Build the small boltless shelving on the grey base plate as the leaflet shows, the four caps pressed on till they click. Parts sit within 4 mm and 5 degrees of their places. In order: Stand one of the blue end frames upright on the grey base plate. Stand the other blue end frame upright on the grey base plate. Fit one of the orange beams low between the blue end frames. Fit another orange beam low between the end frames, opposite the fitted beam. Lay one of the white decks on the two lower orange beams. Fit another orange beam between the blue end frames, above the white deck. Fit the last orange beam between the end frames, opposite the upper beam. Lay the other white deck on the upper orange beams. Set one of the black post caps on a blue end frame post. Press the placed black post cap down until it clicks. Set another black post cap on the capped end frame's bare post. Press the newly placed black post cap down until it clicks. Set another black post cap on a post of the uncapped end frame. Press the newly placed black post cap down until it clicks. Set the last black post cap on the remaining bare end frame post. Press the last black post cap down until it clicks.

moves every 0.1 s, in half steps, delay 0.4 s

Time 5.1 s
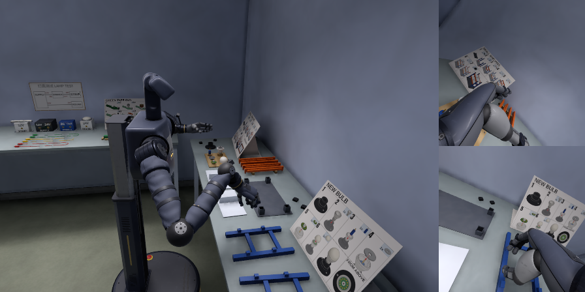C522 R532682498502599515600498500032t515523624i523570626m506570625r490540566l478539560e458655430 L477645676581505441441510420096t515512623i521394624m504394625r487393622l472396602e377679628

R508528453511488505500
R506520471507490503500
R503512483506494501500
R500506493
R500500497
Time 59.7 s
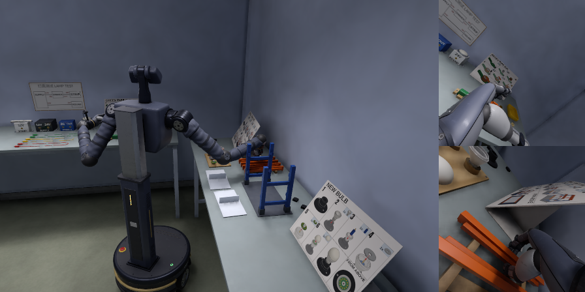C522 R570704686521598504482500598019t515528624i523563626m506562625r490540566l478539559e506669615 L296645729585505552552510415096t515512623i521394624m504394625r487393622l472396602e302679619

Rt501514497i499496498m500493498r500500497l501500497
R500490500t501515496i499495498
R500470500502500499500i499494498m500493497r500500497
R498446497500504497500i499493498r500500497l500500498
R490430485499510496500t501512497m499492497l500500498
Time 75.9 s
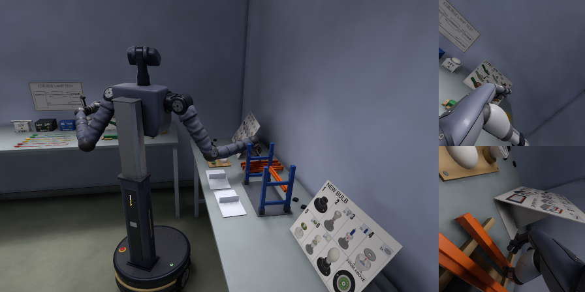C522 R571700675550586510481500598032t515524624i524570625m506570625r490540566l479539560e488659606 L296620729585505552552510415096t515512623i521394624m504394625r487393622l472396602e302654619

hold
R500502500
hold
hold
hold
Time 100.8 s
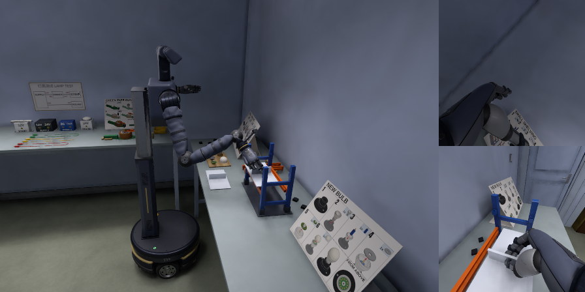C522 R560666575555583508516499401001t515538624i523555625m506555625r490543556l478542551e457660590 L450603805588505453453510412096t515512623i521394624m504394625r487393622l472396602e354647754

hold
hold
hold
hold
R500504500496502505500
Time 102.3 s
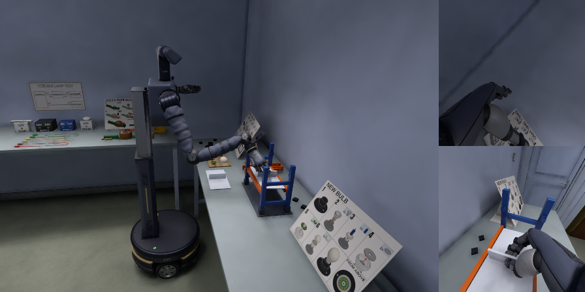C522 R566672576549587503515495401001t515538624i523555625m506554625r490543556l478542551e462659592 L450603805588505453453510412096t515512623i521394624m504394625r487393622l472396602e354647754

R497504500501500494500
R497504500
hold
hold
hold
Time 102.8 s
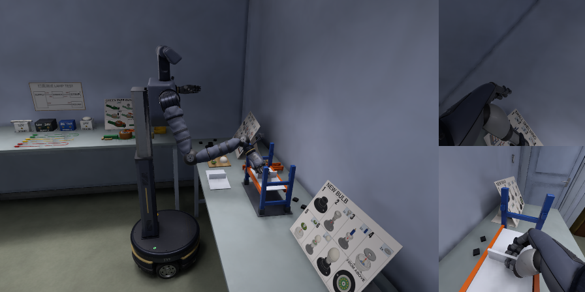C522 R565673576554584504514495401001t516538624i523555625m506554625r490543556l478542551e459660592 L450603805588505453453510412096t515512623i521394624m504394625r487393622l472396602e354647754

hold
Rt500507498i499497499m500496498
Rt499500500i500499500m500499500
Rt500498500i500502500m500502500
Rt500497500i500503500m500503500
Rt500497500i500504500m500504500
Rt500492500i500508500m500509500r500499502l500499501
Rt500488500i500512500m500513500r500496503l501497503
Rr500499505l500499504
Rr500499504l500499503
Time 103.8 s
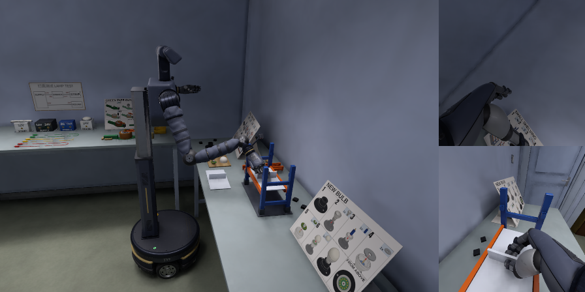C522 R565674576554584504514495401006t515536624i523557625m506557625r490543556l478542551e458660592 L450603805588505453453510412096t515512623i521394624m504394625r487393622l472396602e354647754

Rr500500507l500499506
Ri500501500
hold
Rr500500502
hold
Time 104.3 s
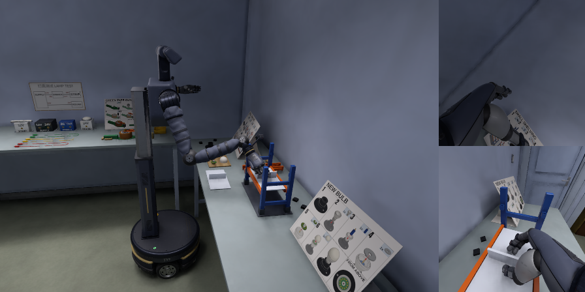C522 R565674576554584504514495401031t515524624i523569625m506570625r490541561l478540555e458660592 L450603805588505453453510412096t515512623i521394624m504394625r487393622l472396602e354647754

R500490500r500500502
R496472501
R495458503502498499500r500500501
R494450512503496500500r500500499e510492490
R495444528506492501500
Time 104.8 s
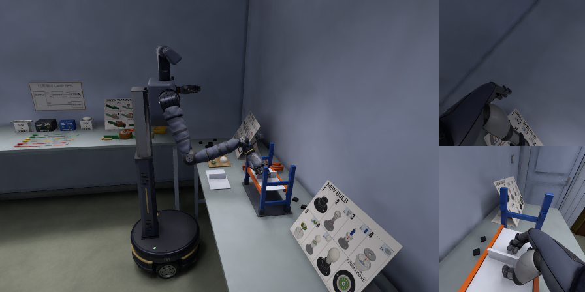C522 R565673576554584504514495401032t515523624i523570625m506570625r490540566l478539559e459660592 L450603805588505453453510412096t515512623i521394624m504394625r487393622l472396602e354647754

R498440548510484503500
R499440567511480505500
R500440576511480505500
R499440582510482503500e537486521
R500442583503486500500e539486524
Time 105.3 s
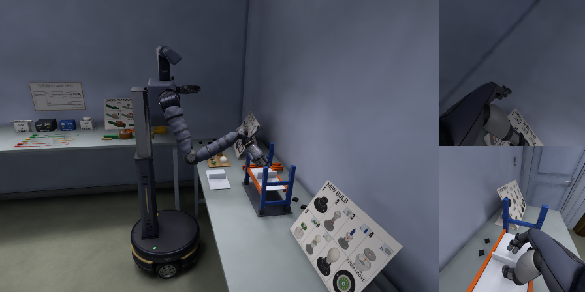C522 R564657584553584513523501403032t515523624i523570625m506570625r490540566l478539559e462658592 L450603805588505453453510412096t515512623i521394624m504394625r487393622l472396602e354647754

R502444585496492498500e539488534
R501446588491498494500e539486541
R503456586490502493500e536486543
R506472581490504497500
R511490573493506500500
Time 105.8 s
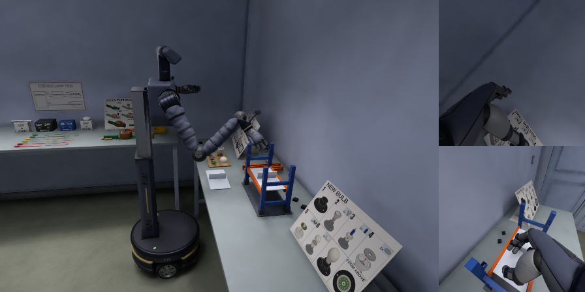C522 R563643605549584522535504406032t515523624i523570625m506570625r490540566l478539559e473655599 L450603805588505453453510412096t515512623i521394624m504394625r487393622l472396602e354647754

R514506568497506502500
R515524563500506503500
R516540557502506503500
R516560550502506503500
R516578543502508503500e487512526
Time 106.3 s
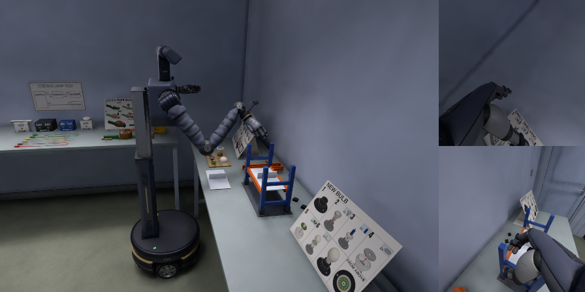C522 R566637628552585513530496405032t515523624i523570625m506570625r490540566l478539559e481651612 L450603805588505453453510412096t515512623i521394624m504394625r487393622l472396602e354647754

R514590537502506503500e482514520
R514596530501506502500e477516519
R510598525502506499500e476516517
R509600523502504499500e479514515
R510596520501504502500e487508512
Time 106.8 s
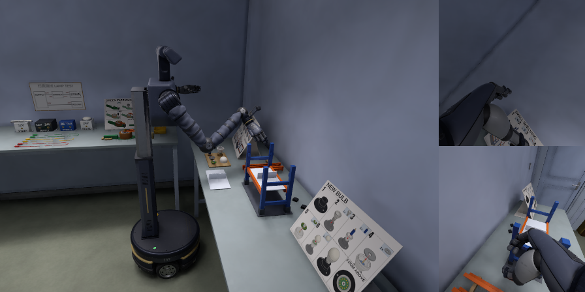C522 R570655640550586511525498403032t515523624i523570625m506570625r490540566l478539559e479653622 L450603806588505453453510412096t515512623i521394624m504394625r487393622l472396602e354647754

R508590519501504502500e500500500
R506576515502504499500e503498498
R505560511
R504544509
R502526506
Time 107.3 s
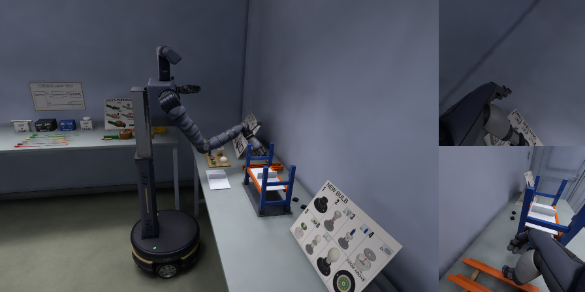C522 R573681646550586510520499402032t515523624i523570625m506570625r490540566l478539559e475656625 L450603806588505453453510412096t515512623i521394624m504394625r487393622l472396602e354647754

R501514502500502500500
R500506500
hold
hold
hold
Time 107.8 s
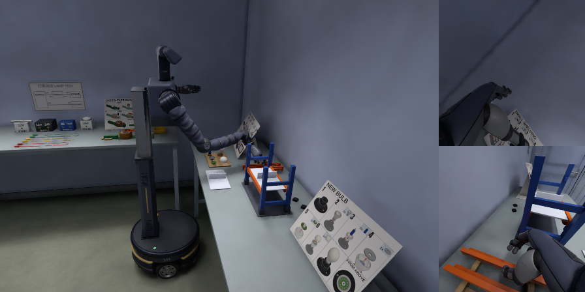C522 R574692648551586509518499402032t515523624i523570625m506570625r490540566l478539559e475655627 L450603806588505453453510412096t515512623i521394624m504394625r487393622l472396602e354647754

hold
R504514499
R508528501
R510534503503498500500
R510532503
R508530501500500500500
R504526502
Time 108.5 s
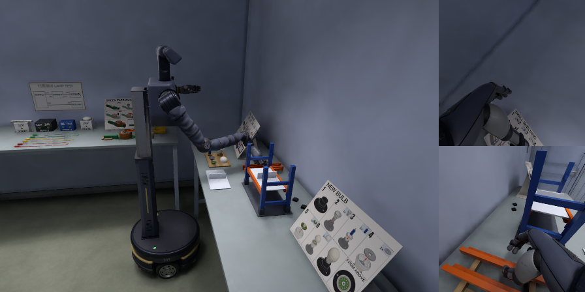C522 R575696648551586509518499402032t515523624i523570625m506570625r490540566l478539559e476655628 L450603805588505453453510412096t515512623i521394624m504394625r487393622l472396602e354647754

R503518500
R502512499
hold
R500502500
hold
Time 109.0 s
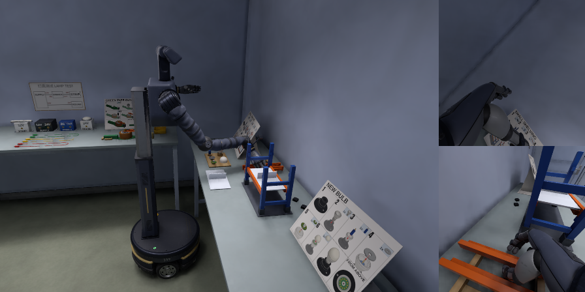C522 R576703649550586510518500402032t515523624i523570625m506570625r490540566l478539559e477653630 L450603806588505453453510412096t515512623i521394624m504394625r487393622l472396602e354647754

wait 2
Rt500505500i500496500m500495500
hold
Ri500496500m500495500
Rt500504500i500495500m500495500
Rt500504500m500495500
Ri500495500m500495500
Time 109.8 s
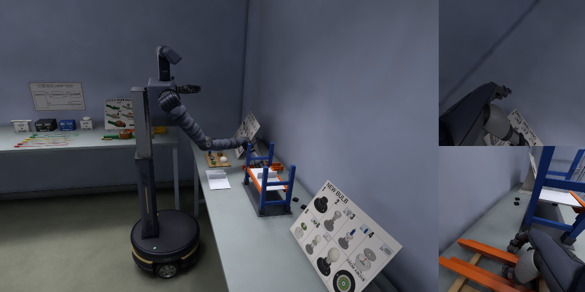C522 R577704649550586510519500402026t515526624i523567625m506567625r490540566l478539559e477653631 L450603805588505453453510412096t515512623i521394624m504394625r487393622l472396602e354647754

Rt500499500i500495500m500500499
Rt500501500i500499500m500498499
Rt500507498i500498499m500496498r500500499
Rt501513496i499497498m500494498r500500497l501501498
Rt501515496i499495498m500494498l501501497
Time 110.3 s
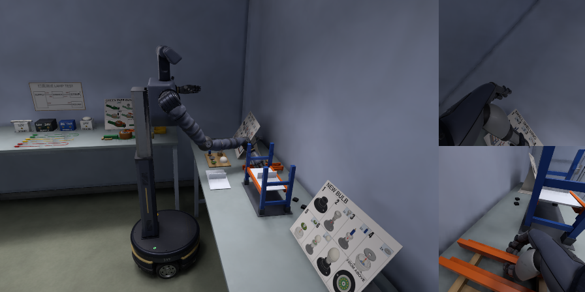C522 R576704649550586510519500402019t515529625i524562626m506562626r490540566l478539559e478653631 L450603805588505453453510412096t515512623i521394624m504394625r487393622l472396602e354647754

Rr500500497
R499488498t501512497m499493498r500500497l501501498
R499470498r500500497l501500498
R497446500500494500500m499493497r500500497l500500498
R487422499497488502500e492510471
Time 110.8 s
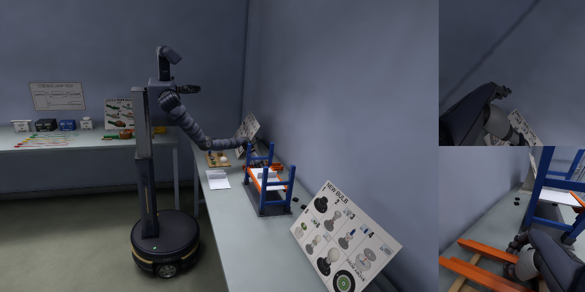C522 R576704649550586510519500402017t516530624i523562625m507562625r490540563l479540557e477653631 L450603806588505453453510412096t515512623i521394624m504394625r487393622l472396602e354647754

R480406500495482503500r500501497l500500498e498506452
R474400501494474502500e504500440
R467400502492470503500l500501498e504498443
R465402503492468506500r499501498e504496453
R464402501492466506500e505496462
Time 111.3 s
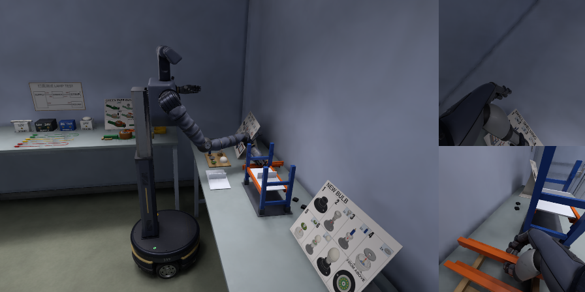C522 R574688649548587512527499404017t516530624i523562625m506561625r490540559l479540554e476655624 L450603806588505453453510412096t515512623i521394624m504394625r487393622l472396602e354647754

R463400499491466504500e504494470
R461402493491464504500t500512496r500501499l500501499
R459406487492464503500
R455412478495466503500
R451420469498466504500
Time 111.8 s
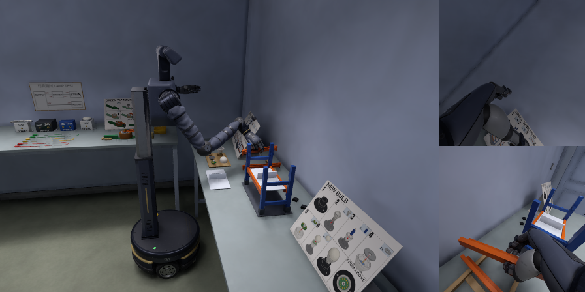C522 R564661649540590519554493416017t516530624i523562625m506561625r490542557l478541552e477654612 L450603805588505453453510412096t515512623i521394624m504394625r487393622l472396602e354647754

R449430456501468502500e499480427
R447444442503470500500e486482414
R449456428506470501500e468490417
R449466418507470503500
R452474412508468504500
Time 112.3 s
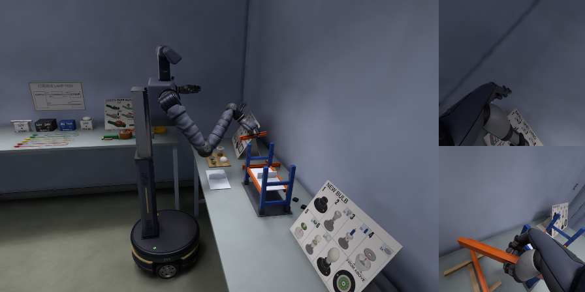C522 R552640644531591526577492437017t515530624i523562625m506561625r490542556l478542551e478650598 L450603806588505453453510412096t515512623i521394624m504394625r487393622l472396602e354647754

R457480405508468504500
R463488403508468504500
R466494401509466506500
R472500399509466506500
R480508399508468504500
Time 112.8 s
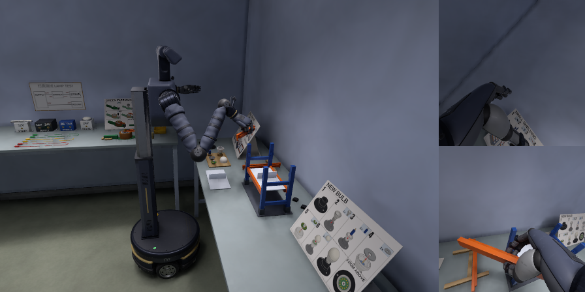C522 R538630623520590538592496461017t515530624i523562625m506561625r490542556l478542551e465648576 L450603805588505453453510412096t515512623i521394624m504394625r487393622l472396602e354647754

R488518398505470504500e470496482
R497528399504472502500
R507536407504474499500
R516544412503478498500
R524546427500482497500
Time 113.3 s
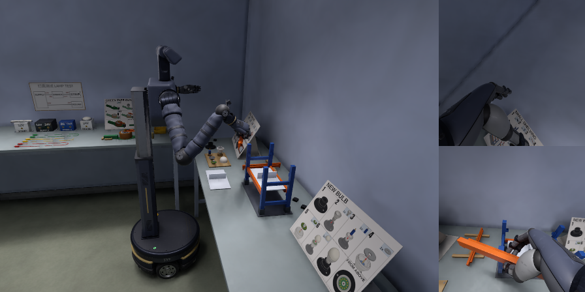C522 R530630596503587549600502492017t515530624i523562625m506561625r490542556l478542551e450647566 L450603805588505453453510412096t515512623i521394624m504394625r487393622l472396602e354647754

R529540447499486498500
R532534470499492498500
R536528489499496498500
R532522500
R522514504
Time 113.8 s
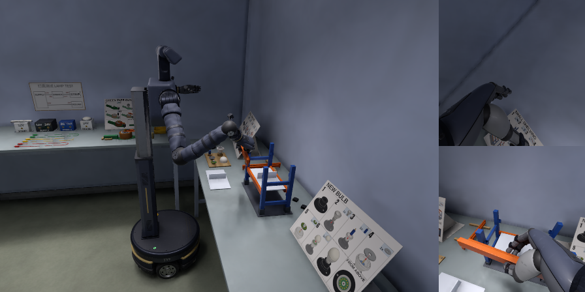C522 R533641572492585552599501513017t515530624i523562625m506561625r490542556l478542551e451643562 L450603805588505453453510412096t515512623i521394624m504394625r487393622l472396602e354647754

R512506504
hold
R500498500
hold
hold
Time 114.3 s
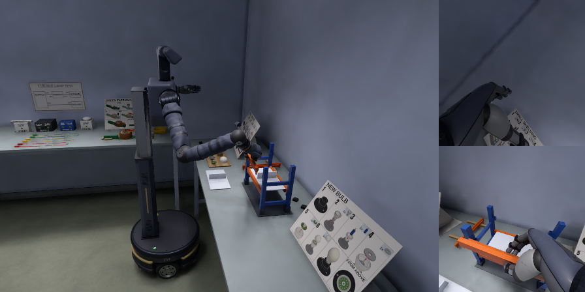C522 R541647570491586551599500517017t515530624i523562625m506561625r490542556l478542551e455642563 L450603805588505453453510412096t515512623i521394624m504394625r487393622l472396602e354647754

hold
R513500505498500497500
R527502510498500494500
R533502511499500496500
R532502507
R525502504499500498500
R514500502
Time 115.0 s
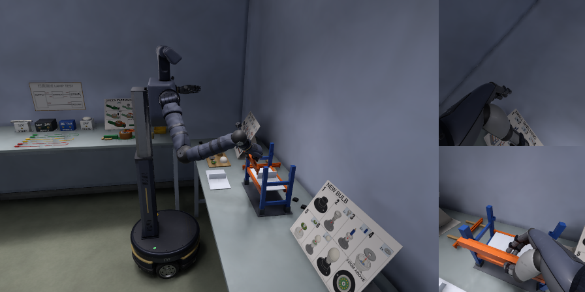C522 R544648571493586550599498516017t515530624i523562625m506561625r490542556l478542551e457642563 L450603805588505453453510412096t515512623i521394624m504394625r487393622l472396602e354647754

R506500501t500512497m500492496r500501500
hold
hold
R500498500
hold
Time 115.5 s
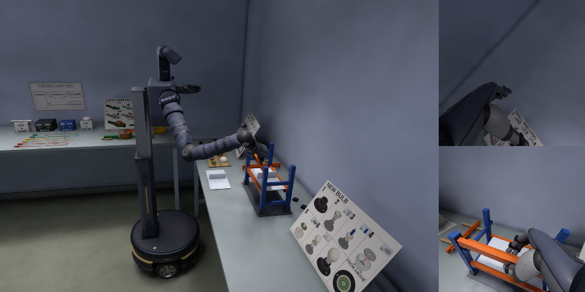C522 R550648572494587550599497517017t515530624i523562625m506561625r490542556l478542551e461640564 L450603805588505453453510412096t515512623i521394624m504394625r487393622l472396602e354647754

Rm500493498
hold
hold
R500502500501498502500
R500504500502496503500
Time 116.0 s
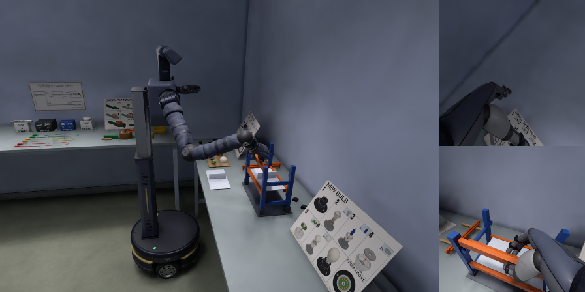C522 R550648572494587550599497516017t515530624i523562625m506561625r490543556l478542551e461640564 L450603805588505453453510412096t515512623i521394624m504394625r487393622l472396602e354647754

R500508500
R500508500
R498506501
hold
hold
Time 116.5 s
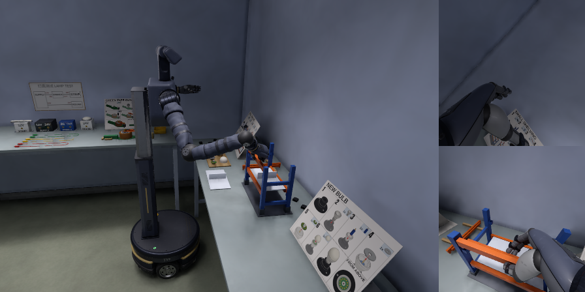C522 R550649572492586550598498518017t515530624i523562625m507561625r490543556l478542551e462640564 L450603805588505453453510412096t515512623i521394624m504394625r487393622l472396602e354647754

hold
hold
R500492500498502501500
R500486500497502500500
R498486501497502500500
R498490501
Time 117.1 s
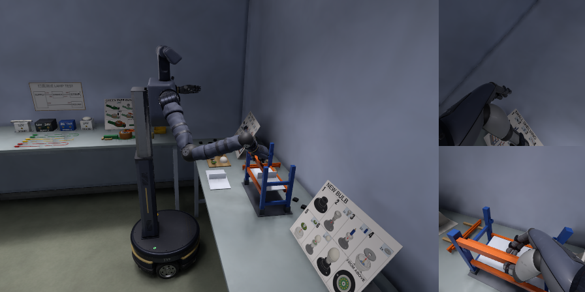C522 R550650572492586550598498518017t515530624i523562625m507561625r490543556l478542551e461640565 L450603805588505453453510412096t515512623i521394624m504394625r487393622l472396602e354647754

hold
hold
hold
Rm499492496
hold
